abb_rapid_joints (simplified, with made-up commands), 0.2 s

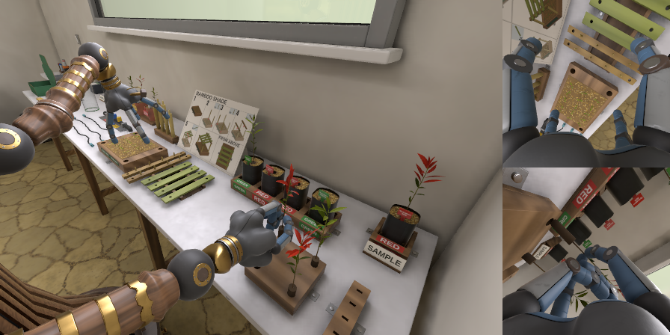R joints -40 -44 43 108 -10 3 38, 546 -484 128, 98 -1 -21, 21 0 98, 0, tips 0 35 115, 9 0 178, 0 -7 140, -10 0 178. L joints -89 40 109 135 -27 -100 32, 519 204 188, 32 -3 -95, -31 -95 -8, 195, tips 0 110 179, 110 0 179, 0 -110 179, -110 0 179. Torso joints 515. Base. Camera 150 -721 561, 64 56 -53, 67 -74 2
T_ROB_R: MoveAbsJ [-40.0,-43.5,43.1,108.4,-10.1,2.7,38.4], v10, fine, tool0;
T_ROB_R: g_MoveTo 0.0;
T_ROB_R: Set_thumb [0.0,34.6,114.9];
T_ROB_R: Set_index [8.8,-0.2,177.6];
T_ROB_R: Set_middle [-0.3,-6.9,139.5];
T_ROB_R: Set_ring [-9.8,-0.3,178.1];
T_ROB_L: MoveAbsJ [-89.3,40.1,108.7,134.7,-27.0,-99.9,31.7], v10, fine, tool0;
T_ROB_L: g_MoveTo 195.4;
T_ROB_L: Set_thumb [0.0,109.7,178.8];
T_ROB_L: Set_index [109.8,0.0,178.8];
T_ROB_L: Set_middle [0.0,-109.8,178.8];
T_ROB_L: Set_ring [-109.8,0.0,178.8];
Set_torso [515.3];
Set_base [0.0,0.0,0.0];

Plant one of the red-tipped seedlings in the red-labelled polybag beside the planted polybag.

T_ROB_R: MoveAbsJ [-38.6,-43.3,41.0,114.5,-11.4,-6.0,36.9], v150, fine, tool0;
T_ROB_R: Set_thumb [0.0,33.9,119.8];
T_ROB_R: Set_index [2.6,0.0,174.1];
T_ROB_R: Set_middle [-0.2,-11.4,133.2];
T_ROB_R: Set_ring [-3.1,-0.6,174.3];
T_ROB_L: MoveAbsJ [-89.2,40.1,108.7,134.6,-26.9,-99.9,31.6], v10, fine, tool0;
Set_base [0.0,0.1,0.0];
